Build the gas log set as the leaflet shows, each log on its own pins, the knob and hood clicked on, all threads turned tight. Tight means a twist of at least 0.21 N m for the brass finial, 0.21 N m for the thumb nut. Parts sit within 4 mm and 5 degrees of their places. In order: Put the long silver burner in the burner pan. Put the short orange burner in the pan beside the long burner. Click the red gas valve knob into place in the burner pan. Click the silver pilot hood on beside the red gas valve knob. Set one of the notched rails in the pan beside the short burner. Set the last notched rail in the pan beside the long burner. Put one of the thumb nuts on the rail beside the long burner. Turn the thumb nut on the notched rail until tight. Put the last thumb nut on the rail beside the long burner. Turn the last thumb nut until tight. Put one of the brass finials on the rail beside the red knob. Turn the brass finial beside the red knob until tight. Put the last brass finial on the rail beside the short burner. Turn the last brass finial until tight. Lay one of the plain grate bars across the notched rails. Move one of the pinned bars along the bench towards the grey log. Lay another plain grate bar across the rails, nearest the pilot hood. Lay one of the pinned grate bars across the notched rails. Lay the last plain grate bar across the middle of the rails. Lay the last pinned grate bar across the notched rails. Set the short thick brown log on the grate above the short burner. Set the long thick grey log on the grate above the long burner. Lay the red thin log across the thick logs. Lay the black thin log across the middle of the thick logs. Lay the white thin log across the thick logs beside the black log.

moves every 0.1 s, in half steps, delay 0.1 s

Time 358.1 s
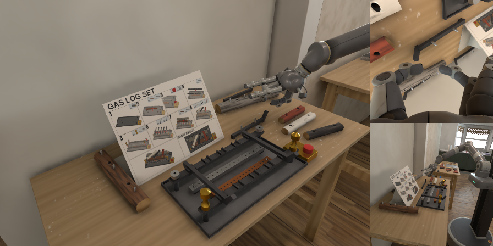C532 R580640494444581518417448479035t500470658i530625657m500528660r470625657e680533423

R463506479466556475500e368440494
R465506482470556475500
R464508480473556477500
R461510479477556475500e391486493
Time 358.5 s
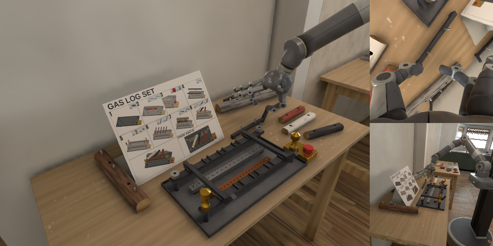C532 R571642489469594512413467536035t500470658i530625657m500528660r470625657e644518422

R464510480481554475500
R469510483486550476500
R474508485490542480500
R480506489494530485500
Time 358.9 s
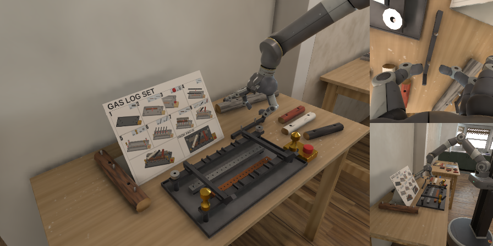C532 R564644485490599507431488571035t500470658i530625657m500528660r470625657e625519421

R491504493496518491500
hold
R499502498
hold
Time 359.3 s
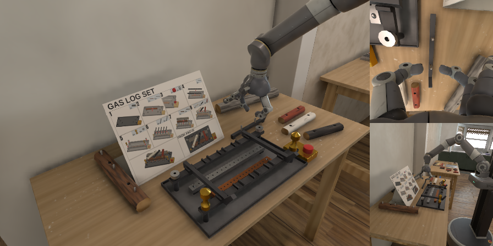C532 R562645484496600505439494579035t500470658i530625657m500528660r470625657e620520421

hold
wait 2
Rt500496506i500496503m500505505r500497503
Rt500481515i500487510m500522515r500487510
Rt500459520i500476516m500545519r500479515
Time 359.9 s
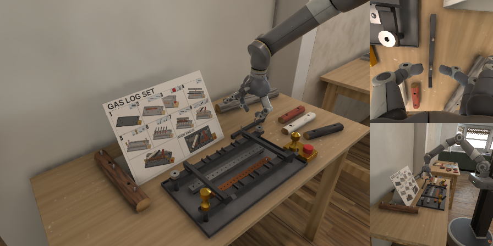C532 R562645483496600505439494579040t500468661i530622659m500530663r470623658e620520421

Rt500449514i500472517m500549513r500474516
Rt500456504i500478512m500540503r500477512
Rt500473498i500487506m500521498
Rt500487497m500509498
